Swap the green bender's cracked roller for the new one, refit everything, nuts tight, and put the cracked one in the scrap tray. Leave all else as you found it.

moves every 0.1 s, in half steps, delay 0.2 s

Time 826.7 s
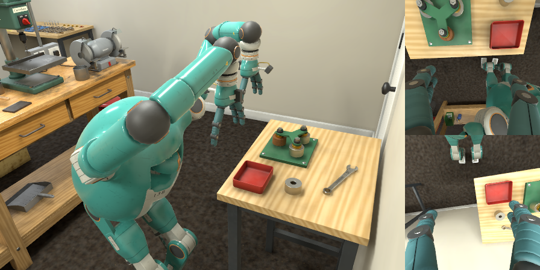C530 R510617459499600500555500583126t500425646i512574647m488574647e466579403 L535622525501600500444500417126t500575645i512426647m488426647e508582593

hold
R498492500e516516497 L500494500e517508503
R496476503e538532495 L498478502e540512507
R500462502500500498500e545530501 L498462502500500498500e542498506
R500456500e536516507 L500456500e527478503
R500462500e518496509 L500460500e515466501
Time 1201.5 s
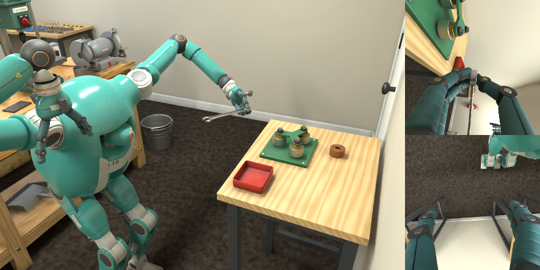C530 R402607432500600500549500587126t500425646i512574647m488574647e345585401 L535649559528512405503401488000t500507644i512492646m488491646e464598640

hold
L500498502
L503500507500496500500
L509502515500490502500
L515504524500484502500
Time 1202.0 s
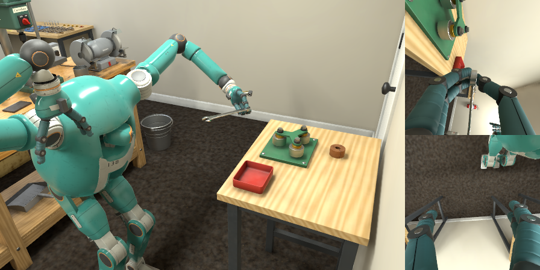C530 R402607432500600500549500587126t500425646i512574647m488574647e345585401 L535649559528512405503401488000t500507644i512492646m488491646e464598640

L521504535500478500500
L524506542498472500500
L525506544498468502500
L523506544500466502500
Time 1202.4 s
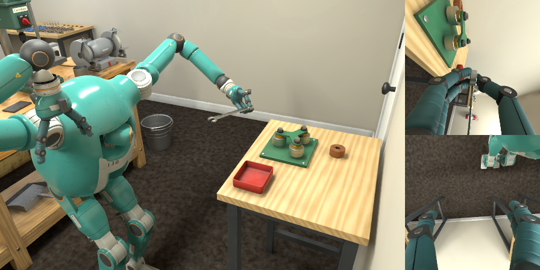C530 R402607432500600500549500587126t500425646i512574647m488574647e345585401 L540650565541512410505401489000t500507644i512492646m488491646e461598641

L521508543500466502500
L518508539500466500500
L515508538498466500500e476510513
L513506534498466502500
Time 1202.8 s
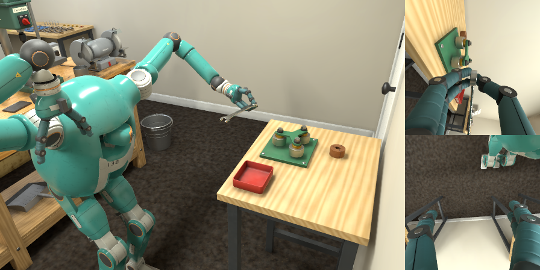C530 R402607432500600500549500587126t500425646i512574647m488574647e345585401 L546652574563513423508401491000t500507644i512492646m488491646e457597643

L512506530498466502500
L510506529498466500500
L507508525498466500500t500475486
L506508521498466500500
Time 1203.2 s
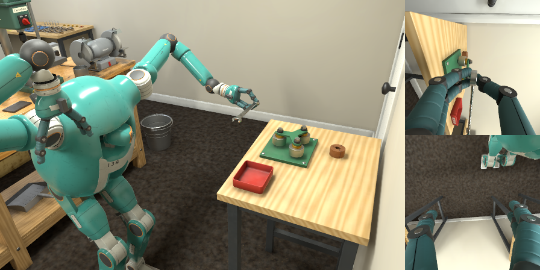C530 R402607432500600500549500587126t500425646i512574647m488574647e345585401 L549653582580512442511401494000t500507644i512492646m488491646e452599646

L506508519500466500500
L507506515500464500500
L506506511498464502500
L503508507498464500500
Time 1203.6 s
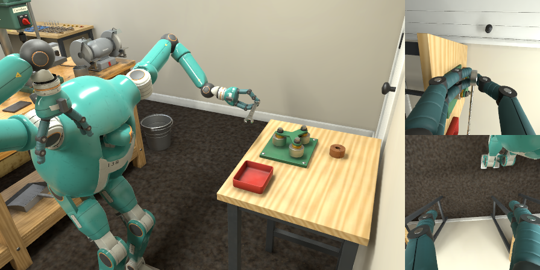C530 R402607432500600500549500587126t500425646i512574647m488574647e345585401 L551655587593512464511401497000t500508644i512492646m488491646e453599646

L503508506498464500500
L504508501498464500500
L503506495500464500500
L503506493500468500500
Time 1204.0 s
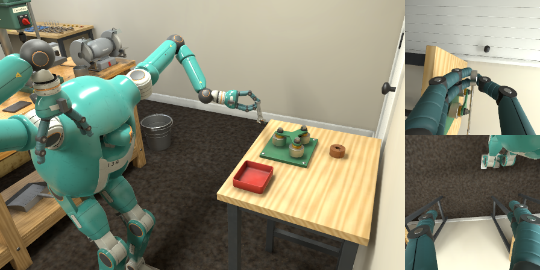C530 R402607432500600500549500587126t500425646i512574647m488574647e345585401 L552656590599512490513401501000t500508644i512492646m488491646e460600643

L502506491498472500500
L501504494498478498500
L501500496500486498500
L502498498t500475486m500528483
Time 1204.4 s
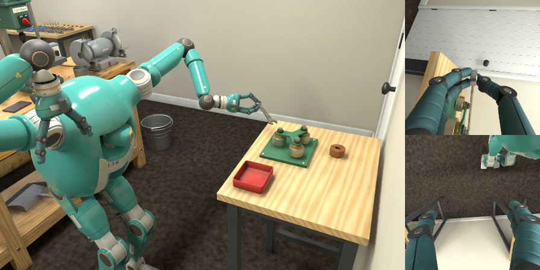C530 R402607432500600500549500587126t500425646i512574647m488574647e345585401 L553658589598513513512401504000t500508644i512492646m488491646e472603636

hold
hold
L498506490498498498500
L497512482
